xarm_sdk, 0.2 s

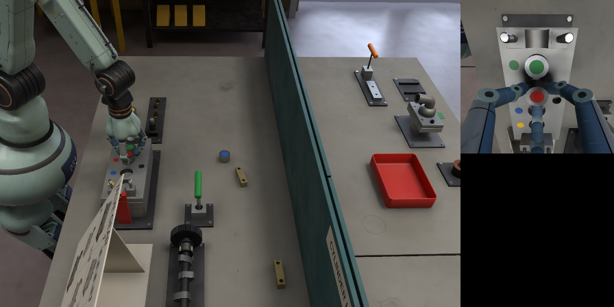R 289 -149 112, 0 0 -100, 86 -51 0, 29, tips 0 -24 146, 20 11 146, -18 10 146. Base. Camera 499 -1082 977, 6 73 -68, 100 -6 3
arm.set_servo_cartesian([288.6, -149.0, 112.5, -179.8, -0.1, 59.4])
arm.set_gripper_position(175)
arm.move_thumb(0.0, -23.7, 145.9)
arm.move_index(20.3, 11.4, 146.2)
arm.move_middle(-18.2, 10.4, 146.3)
base.move(0.0, 0.0, 0.0)

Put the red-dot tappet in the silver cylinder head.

arm.set_servo_cartesian([288.6, -149.0, 107.5, -179.9, -0.1, 59.4])
arm.set_gripper_position(88)
arm.move_thumb(0.0, -11.5, 140.8)
arm.move_index(4.2, 2.6, 139.0)
arm.move_middle(-2.3, 1.7, 138.2)
